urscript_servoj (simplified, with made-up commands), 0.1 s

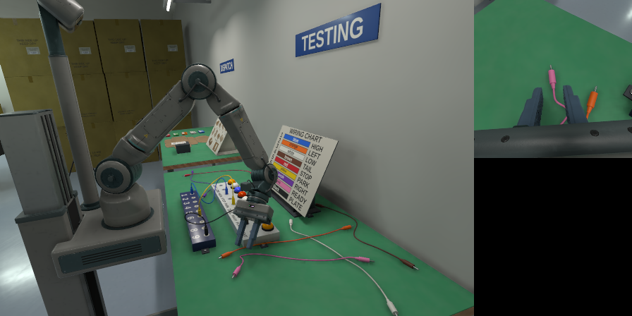R joints 15 42 0 113 -43 61 -24, 389 -233 65, -52 -48 -71, -68 74 0, 27. Torso joints 486. Base. Camera 195 -852 514, 28 92 -28, 95 -30 -6
servoj([0.2703, 0.7284, -0.0074, 1.9806, -0.7577, 1.0599, -0.4235])
rq_move(191)
set_torso([0.486])
set_base([0.000, 0.000, 0.0000])

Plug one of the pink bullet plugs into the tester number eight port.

servoj([0.2822, 0.7366, -0.0236, 2.0056, -0.7871, 1.0199, -0.4158])
set_base([0.000, 0.000, -0.0002])
